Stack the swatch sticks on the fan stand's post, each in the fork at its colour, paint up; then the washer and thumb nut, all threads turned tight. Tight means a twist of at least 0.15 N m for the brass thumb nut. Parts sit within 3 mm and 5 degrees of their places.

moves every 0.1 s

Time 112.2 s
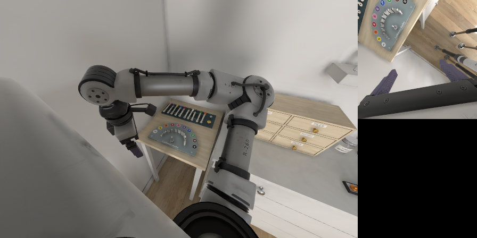C544 R464596313505599511539508408110e550552318

R500500500500500500460
R503502504500499499460
R507504511501497497460
R514508522503495495500
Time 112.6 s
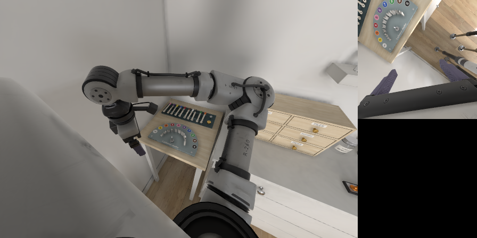C544 R466597316507599512542508410110e550553318

R521511532504493492500
R528515542506490490500e514507495
R532517551507488488500e515506494
R535519556508487487500e516492487
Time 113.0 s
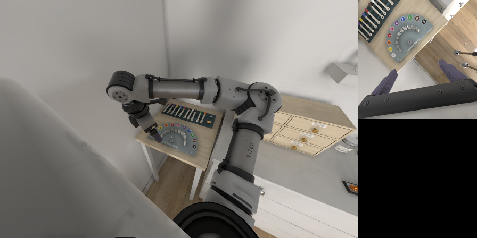C544 R478603334519596521556507417101e555556317

R536519558508487487460e515487485
R536519558509486488460e516494487
R535519558509486489460e514504492
R535519559509487489460e515515496
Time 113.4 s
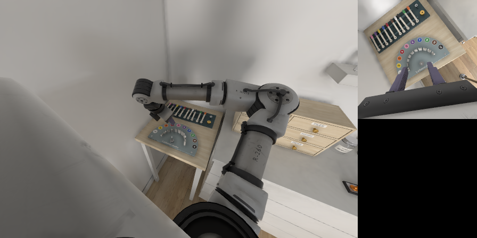C544 R492611357529589536572505430043e562554312

R535519559510488490470e514516496
R535519558510487491500e513514495
R535518559510487492500e513509493
R533518558509488492500
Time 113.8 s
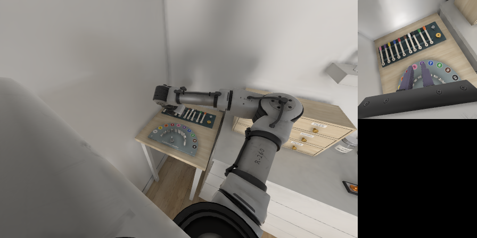C544 R507619381532579552583503444020e567560310

R532518557509489493500
R529516551508490495500
R525514543506492496500
R518510532504494497500e502506500
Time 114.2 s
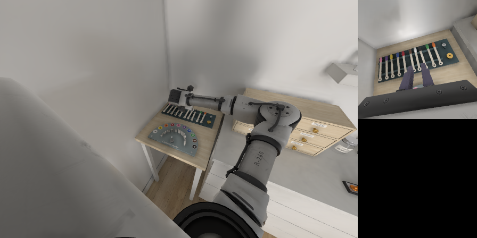C544 R518626400531572562589500455020e570566310

R512507522503496498500
R506503513
R502502505501499500500
hold
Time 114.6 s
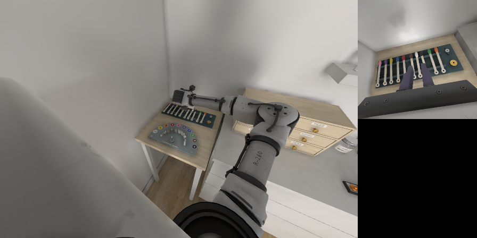C544 R521627405530570565591500458020e570567310

R500500500
hold
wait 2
R501506503
R503514506
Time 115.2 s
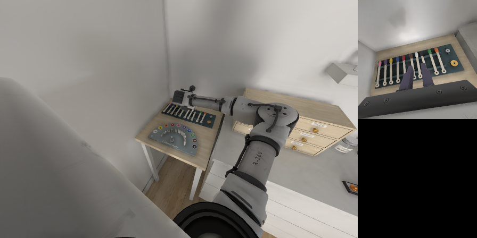C544 R521629406530570565591500458020e570567310

R505525510
R505532512
R504536512
R504534509
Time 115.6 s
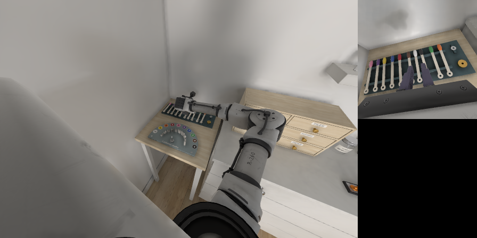C544 R523642410530570565591500458020e569575313

R503526505
R501518502
hold
R500503500
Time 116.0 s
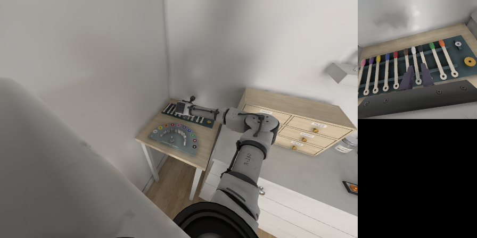C544 R523648411530570565591500458020e568580314

hold
R500500500
Re498495501
hold
hold
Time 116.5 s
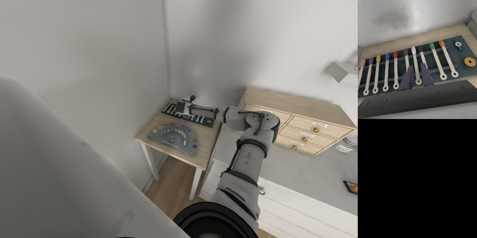C544 R523647411530570565591500458020e568578314

hold
hold
R500505504
R499510507
R499513508
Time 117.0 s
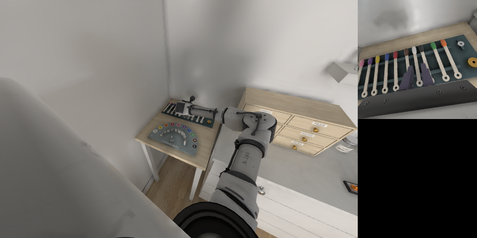C544 R523650413530570565591500458020e567580315

R499512506
R500511504500500499500
R499510501
R500506500
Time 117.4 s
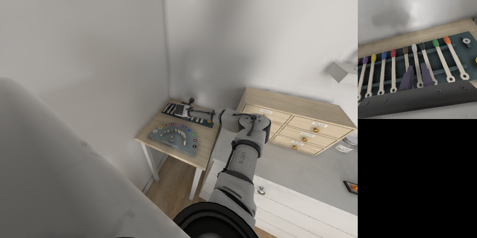C544 R523654414530570565591499458020e565583316

hold
hold
R500500500500500500480
hold
hold
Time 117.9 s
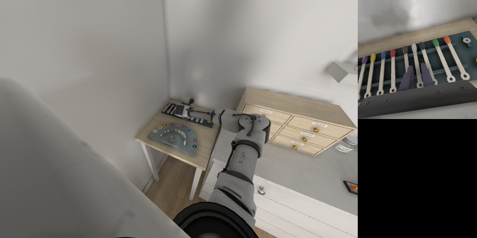C544 R523654414530570565591500458019e565583316

hold
hold
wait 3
R500492500
R499483499500499500500
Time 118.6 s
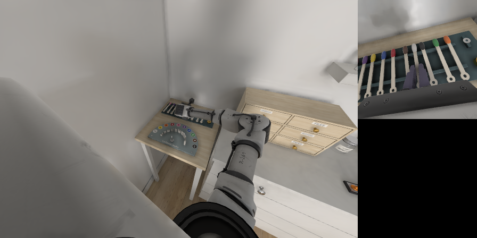C544 R523653414530570565591500458009e565583316

R493475491500493500500
R484473481500484500500
R475477470500475500500
R469484462500469500500e529479471
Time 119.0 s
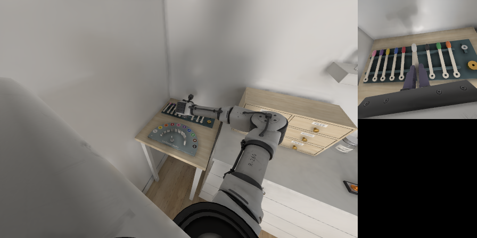C544 R517643408517570569597499477009e572575310

R465491457500465500500e527481470
R464494455500463500500e523481471
R464496453499463500500
R464495453499463501500
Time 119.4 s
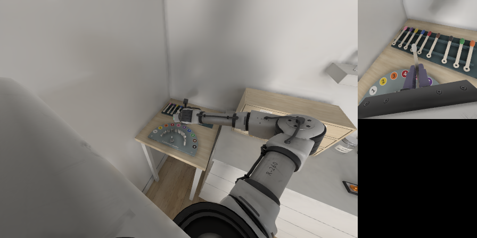C544 R503641389482570569596499526009e581568299

R465495453500464501500
R467496455500466500500e499468487
R472498461499471500500e494470493
R477499469499476500500e486467499
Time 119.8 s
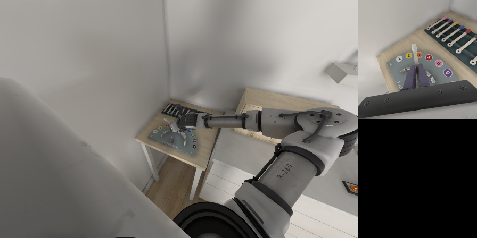C544 R490639371453570553574499567009e582557293

R483501477500482501500e481465503
R487502482500487501500
R492505487500491500500
R495508492500494500500
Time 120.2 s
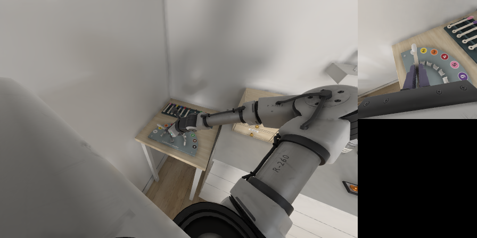C544 R484640363443570542559500581009e575545294

R497506496500497500500
hold
hold
hold
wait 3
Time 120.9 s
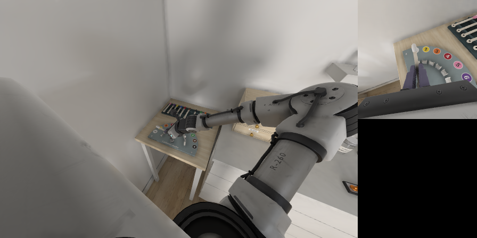C544 R484641362442570541557500582009e574545295

R500502500
R500504499
R500505499
R500505499500499500500
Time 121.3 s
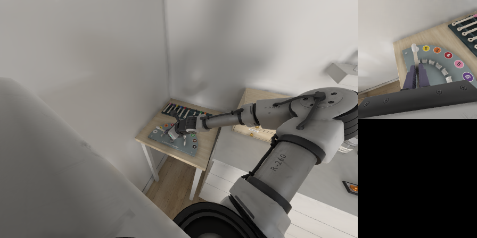C544 R484643362441570541557500582009e576547295

R500505500
R500505500
R500505499
R500504500
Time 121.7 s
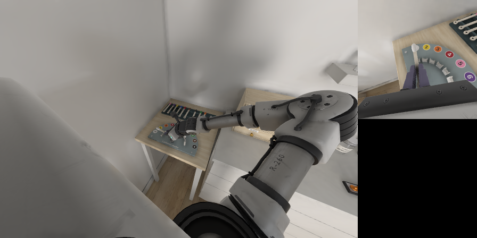C544 R484645362441570540556500583009e576549296

R500504500
R500504500
R500505500
R499505501
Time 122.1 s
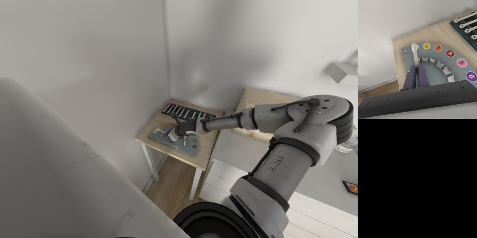C544 R484647362441570540556500583009e578552296

R499505501
R499505500
R500506500
R500506500
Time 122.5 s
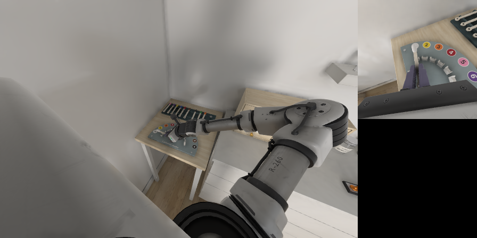C544 R483649362441570540556500583009e579555297

R500507500
R500506500
R500505500
R500505500
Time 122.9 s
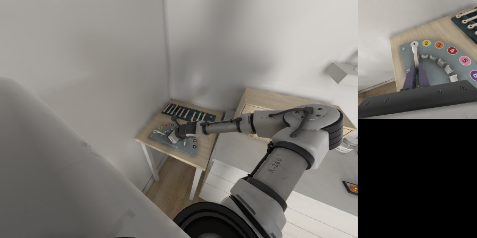C544 R483651362441570540556500583009e580559297

R500506500
R500506500
R500506500
R500505500
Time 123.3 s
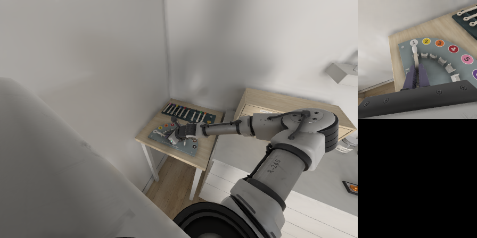C544 R483654362441570540556500583009e581562297

R500504500
hold
hold
hold
R500501500499500499510
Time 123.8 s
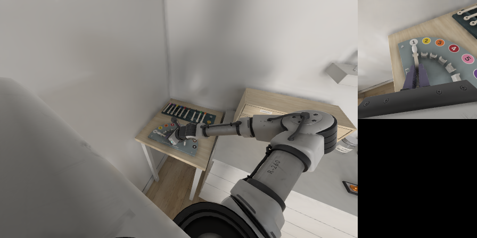C544 R483654362441570541556500583009e581563297

hold
hold
R500501500500500500500
hold
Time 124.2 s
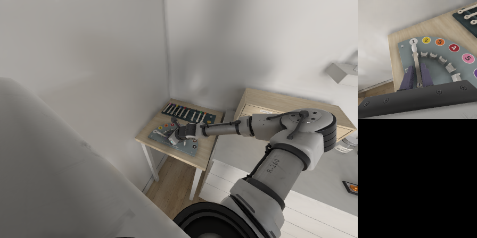C544 R483654362441570540556500583019e581562298

hold
hold
hold
R500492500
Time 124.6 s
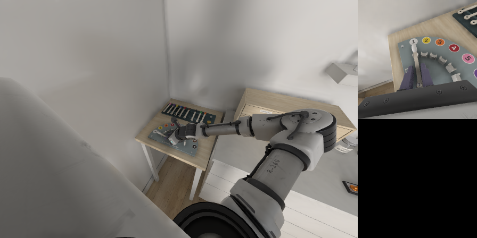C544 R483654362441570540556500583019e581563298

R500483501500501500500e497483496
R501475507500504500500e499484494
R502474516500509500500e503495494
R503479530500518500500e509522499
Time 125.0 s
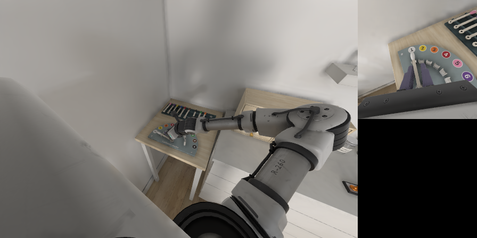C544 R484645366445570545563500577019e580557296

R505487542500526501500
R507494553501532501500
R509499558501535500500
R509501559501536500500
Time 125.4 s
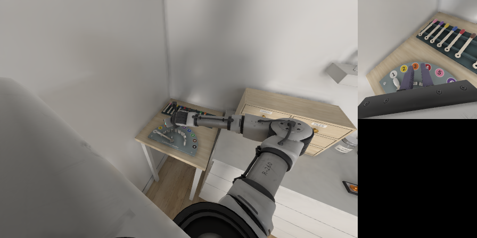C544 R487642388470570565591500542019e580575302

R509501558501536500500
R509501557501536500500
R509502555501536500500
R508503549501533500500
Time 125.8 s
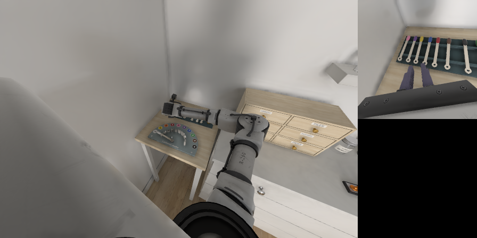C544 R491643411505569572600500493019e564584317

R506504542501528499500
R505505533501522499500
R503507525501517499500
R503510516501511500500
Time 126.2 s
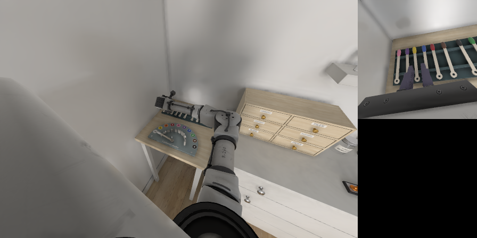C544 R493645423526569568593500464019e547588326

R501511509501506500500
R501509503
hold
hold
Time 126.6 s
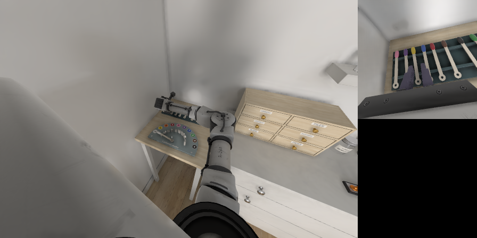C544 R493648424528568567592500461019e544591327

hold
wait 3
R499504504
R499509508
R499513509e491504503
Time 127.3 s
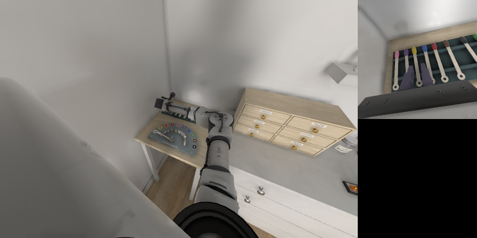C544 R493651427528568568592500461019e542592328

R499513507
R499511504
R499509501
R500506500
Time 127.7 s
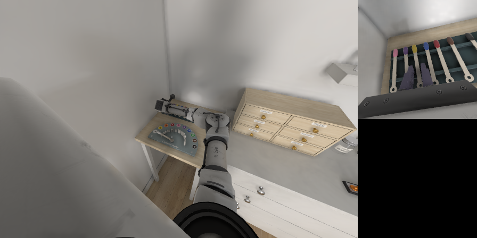C544 R492655428528568568592500461019e540593329

hold
R500500500
R500500500499500500481
hold
hold
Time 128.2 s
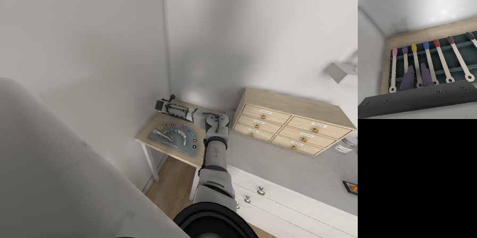C544 R492655428528569567592500461019e540594329

hold
hold
hold
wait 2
R500492500
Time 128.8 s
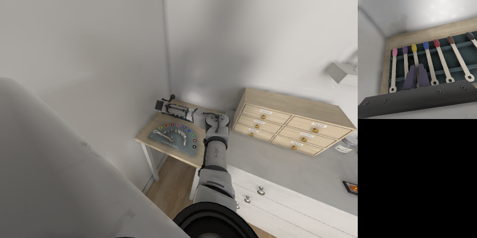C544 R492655428528569567592500461009e540594329

R500484499
R499476490501495500500
R497475479500490500500
R496478464500482500500
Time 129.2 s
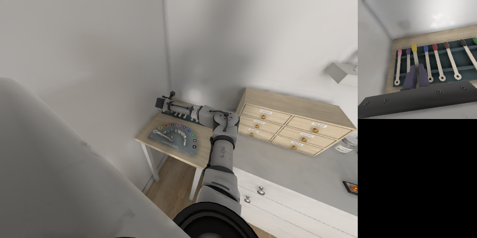C544 R492645422522568570595500470009e546589327

R495484452500476500500e552482475
R494490442500472500500
R493495438499470500500
R493497436499469500500
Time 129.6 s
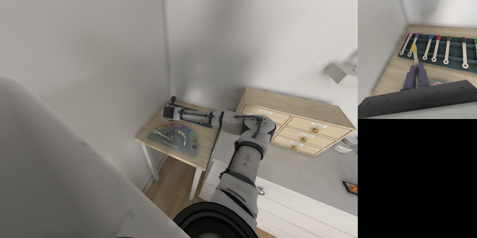C544 R489642399493568573600500509009e567583315

R493497436500469500500
R493497440500472500500e537482461
R494498446500475500500
R495500456499479500500
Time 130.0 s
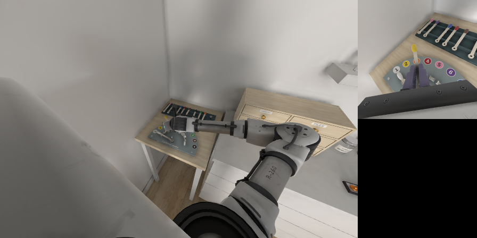C544 R487640375467568566589499545009e583577299

R496501466499484500500
R497502476499488500500
R498503482500491500500
R499506488500494500500
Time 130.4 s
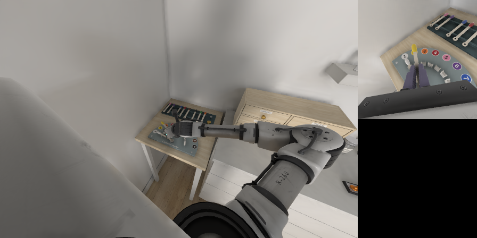C544 R486641366457568559581500559009e587572292

R499507491500496500500
R499506495
hold
hold
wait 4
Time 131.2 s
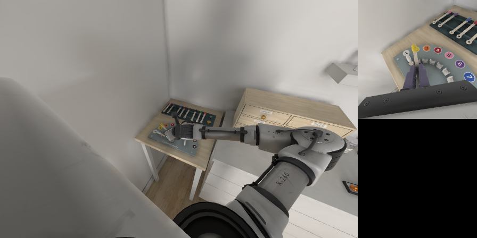C544 R486643364456568558579500561009e587573292

R500501501
R500503501
R500505501
R500505500
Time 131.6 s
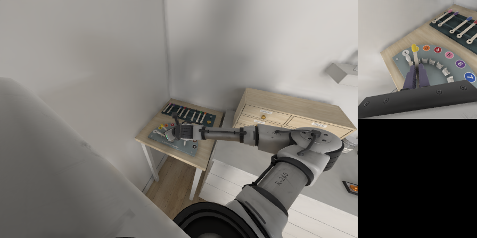C544 R486644364456568558579500561009e587574292

R500504500
R500504500
R500505500
R499506501
